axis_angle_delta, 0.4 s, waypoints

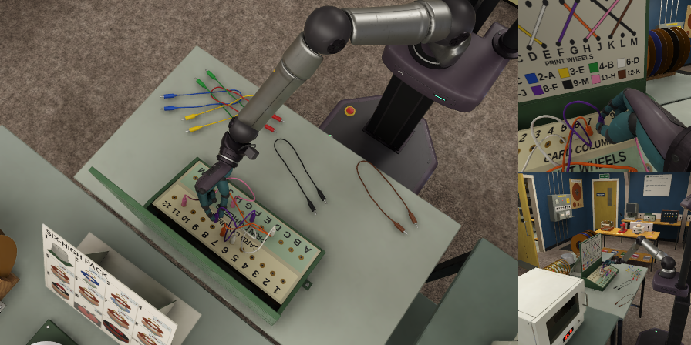R 742 -205 960, 56 55 -61, 81 -50 29, 1, tips 17 35 124, 18 57 126, 6 45 63, -10 43 56, -22 42 51. Base. Camera 910 75 2192, -25 -20 -95, -61 80 -1

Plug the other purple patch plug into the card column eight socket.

position: 0.6 -0.1 -0.7; rotation: 0.43 -0.90 0.00 0.2; gripper: 0.0; thumb: 0.3 1.7 -0.6; index: 0.1 -1.7 -0.7; middle: 0.0 -0.1 0.1; ring: 0.0 0.0 0.0; little: 0.1 -0.1 0.1
base: 0.0 -0.1 0.0
